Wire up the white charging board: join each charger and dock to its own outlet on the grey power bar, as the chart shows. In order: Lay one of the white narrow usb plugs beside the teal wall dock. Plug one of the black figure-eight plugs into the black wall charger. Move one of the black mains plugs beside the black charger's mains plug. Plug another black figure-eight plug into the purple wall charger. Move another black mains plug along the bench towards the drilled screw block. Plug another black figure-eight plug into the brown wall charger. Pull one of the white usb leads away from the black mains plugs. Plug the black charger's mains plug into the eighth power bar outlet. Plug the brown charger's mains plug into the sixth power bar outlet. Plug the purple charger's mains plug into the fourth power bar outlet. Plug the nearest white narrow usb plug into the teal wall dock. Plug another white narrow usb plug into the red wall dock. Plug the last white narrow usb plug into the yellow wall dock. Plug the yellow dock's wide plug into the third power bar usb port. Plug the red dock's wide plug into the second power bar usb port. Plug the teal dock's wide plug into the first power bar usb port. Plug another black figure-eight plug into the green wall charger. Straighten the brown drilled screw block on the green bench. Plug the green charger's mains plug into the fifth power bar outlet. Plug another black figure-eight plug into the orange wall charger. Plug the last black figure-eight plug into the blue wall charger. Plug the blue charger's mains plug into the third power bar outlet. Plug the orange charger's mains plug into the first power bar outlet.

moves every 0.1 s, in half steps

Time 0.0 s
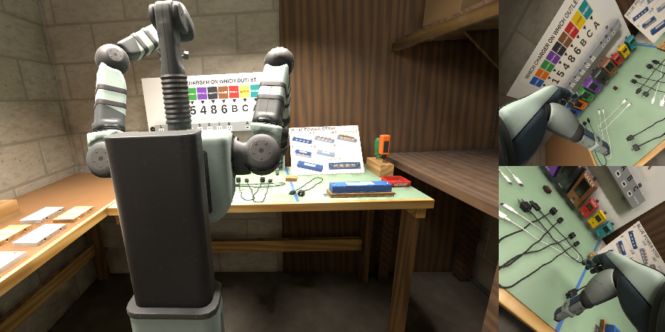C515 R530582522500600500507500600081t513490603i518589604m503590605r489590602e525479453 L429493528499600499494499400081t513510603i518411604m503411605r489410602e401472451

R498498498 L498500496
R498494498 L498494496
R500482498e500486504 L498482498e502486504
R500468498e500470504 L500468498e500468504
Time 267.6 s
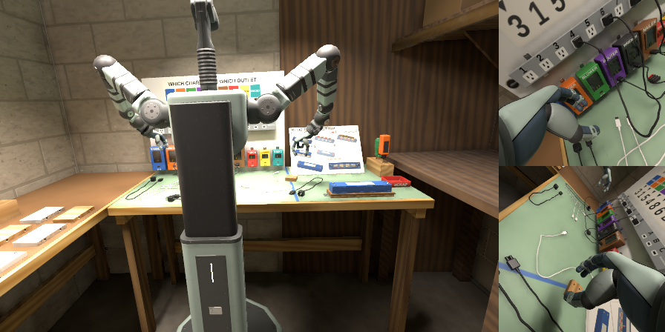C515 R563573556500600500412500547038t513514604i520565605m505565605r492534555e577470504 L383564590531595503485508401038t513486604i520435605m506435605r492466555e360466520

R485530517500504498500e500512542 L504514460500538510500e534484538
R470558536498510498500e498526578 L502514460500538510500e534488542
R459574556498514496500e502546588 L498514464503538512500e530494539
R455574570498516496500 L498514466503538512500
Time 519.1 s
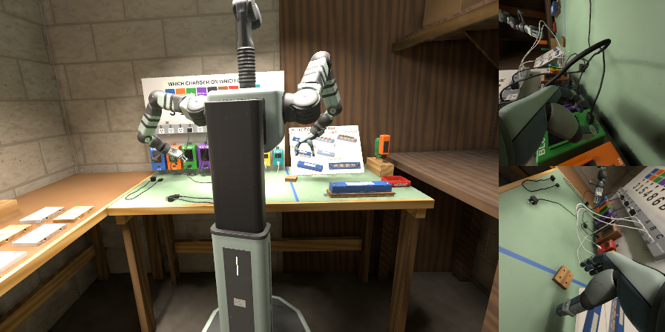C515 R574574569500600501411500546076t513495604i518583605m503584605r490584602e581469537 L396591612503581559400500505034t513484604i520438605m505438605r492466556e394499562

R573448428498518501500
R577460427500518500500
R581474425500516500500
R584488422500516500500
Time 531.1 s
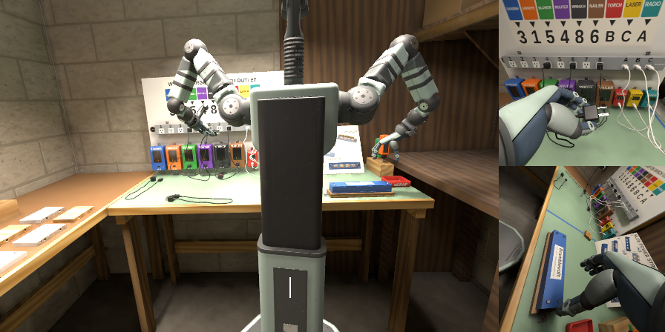C515 R647572515500600500422500562076t513495604i518583605m503584605r490584602e641467492 L454544565568567529540500408018t512478605i521445606m505450605r492466553e452457516

L456472531500458500500r500500501
L459480526500458500500r500500501
L462486523500460500500i499505499
L464490523500460500500e553498541
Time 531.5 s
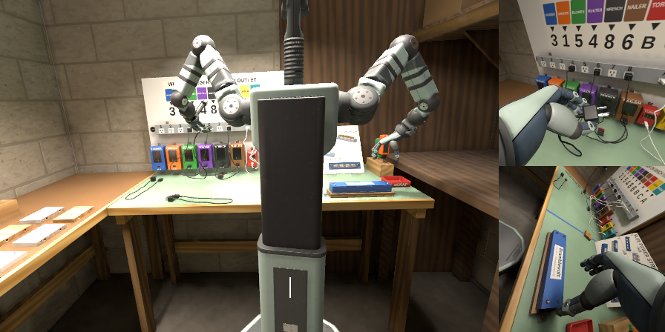C515 R647572515500600500422500562076t513495604i518583605m503584605r490584602e641467492 L444539572555567550567500426018t512478605i521445606m505450604r492466554e459453517

L467494524500458500500e562506553
L469498526500458500500e565508551
L471500525500460500500
L469500526500460500500
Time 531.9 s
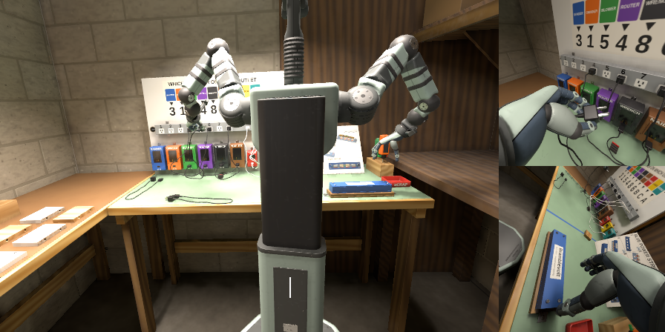C515 R647572515500600500422500562076t513495604i518583605m503584605r490584602e641467492 L437539578538568563586500448018t512478605i522445606m505449605r492466554e472454527

L469502526500458500500e585516540
L468502530498458500500e594526542
L469502536498458500500
L470504548500458500500
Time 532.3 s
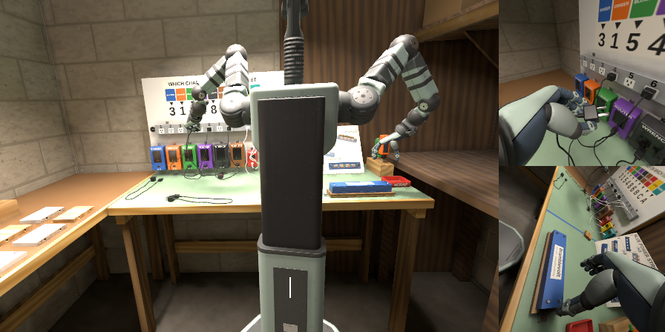C515 R647572515500600500422500562076t513495604i518583605m503584605r490584602e641467492 L430539586518568571597500475018t512478605i522445606m505449605r492466554e490459536

L471508560500460500500
L476514582500470500500t500496500
L482518599500480500500
L490518607e513558538
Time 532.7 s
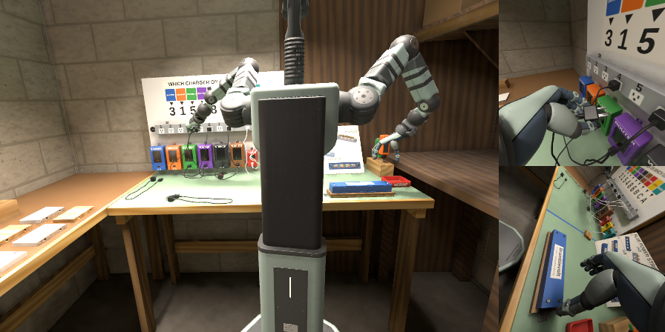C515 R647572515499600500422500562076t513495604i518583605m503584605r490584602e641467491 L426542604505568573600500493018t512478605i522445606m505449605r492466554e502471544

L495514604500494500500t501496499
L500508586
L502502563
L501498533
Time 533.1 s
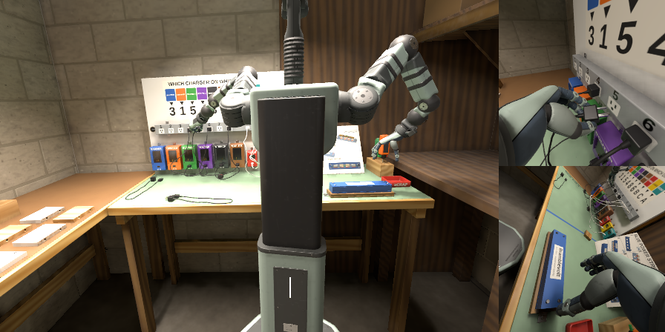C515 R647572515500600500422500562076t513495604i518583605m503584605r490584602e641467491 L426544621504568573600499495018t512478605i522445606m505449605r492466554e501479549

hold
hold
hold
hold
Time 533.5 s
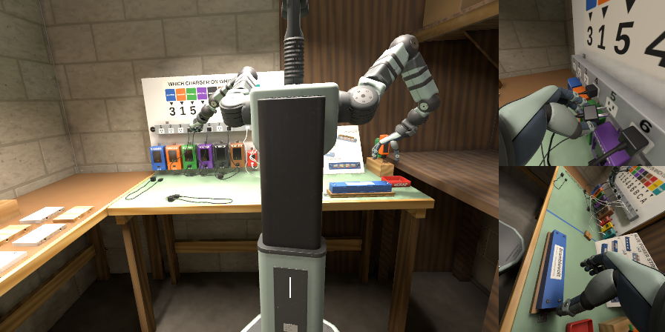C515 R647572515499600500422500562076t513495604i518583605m503584605r490584602e641467491 L426544621504568573600500495018t512478605i522445606m505449605r492466554e501479550

hold
L498500499
L496500499
hold
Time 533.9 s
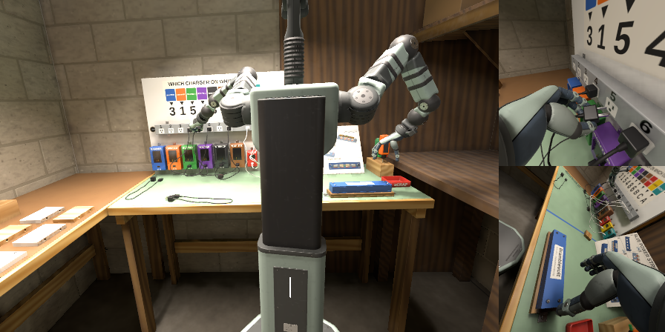C515 R647572515500600500422500562076t513495604i518583605m503584605r490584602e641467491 L425544621504568573600500495018t512478605i522445606m505449605r492466554e501480550

hold
hold
L500500500495490495500
L498500500488480491500
L499500502483476490500
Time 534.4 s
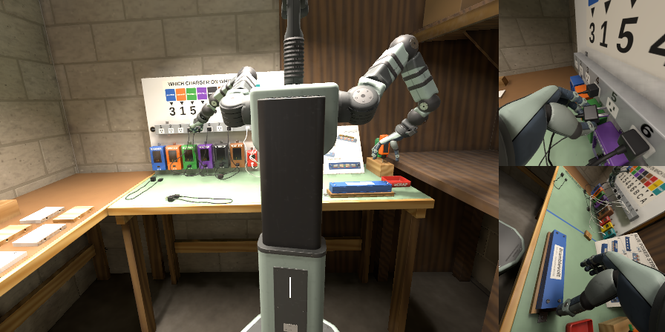C515 R647572515500600500422500562076t513495604i518583605m503584605r490584602e641467491 L425545622501571570600496502018t512478605i522445606m505449605r492466554e501479550

L499500502483474488500
L499500502483474488500
L498500500483476490500
L498500500488486494500
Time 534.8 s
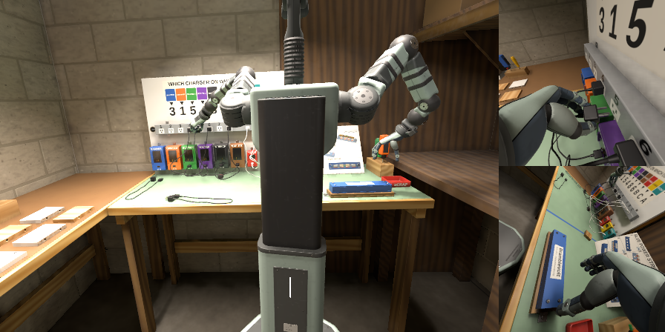C515 R647572515499600500422500562076t513495604i518583605m503584605r490584602e641467491 L425545622496578562598490518018t512478605i522445606m505449605r492466554e499479550

L498500499495494497500
hold
hold
L500496500498500490500
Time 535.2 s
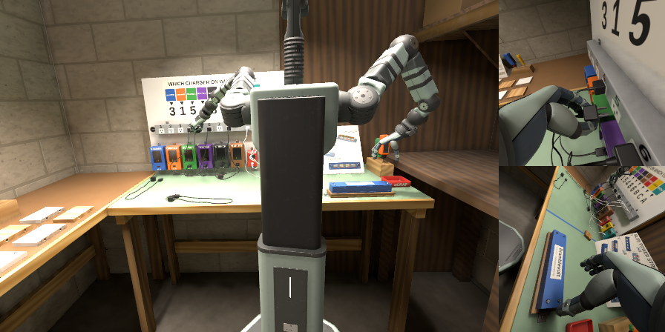C515 R647572515500600500422500562076t513495604i518583605m503584605r490584602e641467491 L425545622495581559597489523018t512478605i522445606m505449605r492466554e498479550

L499496502495498481500
L495498503494498475500
L494500501494498475500
L496498499496498484500
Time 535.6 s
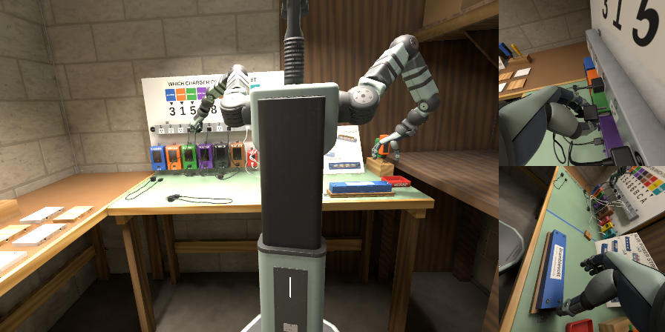C515 R647572515499600500422500562076t513495604i518583605m503584605r490584602e641467491 L425545623507583556593475526018t512478605i522445606m505449605r492466554e489476549

L500498498
hold
hold
hold
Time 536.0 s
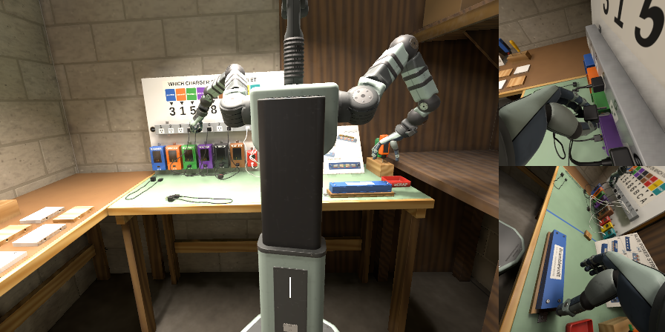C515 R647572515500600500422500562076t513495604i518583605m503584605r490584602e641467491 L425545623509583555593473526018t512478605i522445606m505449605r492466554e487476549

hold
L497500497
hold
L499500496
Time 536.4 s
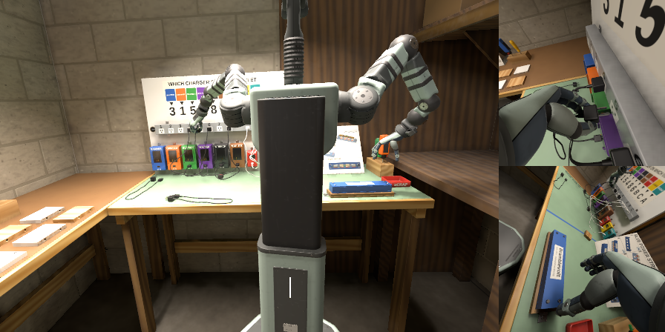C515 R647572515500600500422500562076t513495604i518583605m503584605r490584602e641467491 L425545623509583555593473526018t512478605i522445606m505449605r492466554e487476549

hold
hold
hold
L500498502500498500500
L502496508500496500500
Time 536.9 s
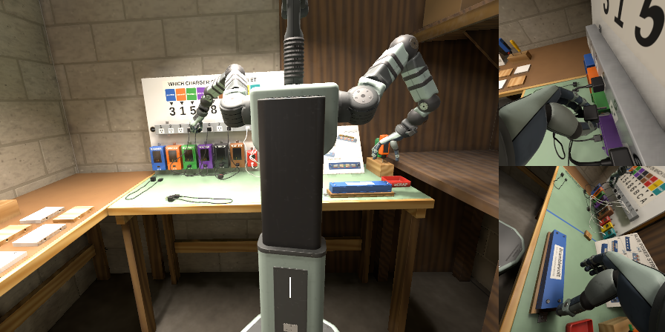C515 R647572515500600500422500562076t513495604i518583605m503584605r490584602e641467491 L425545624508583555592473527018t512478605i522445606m505449605r492466554e487476549

L502496508
L501498506500498500500
L499500502
L499500502
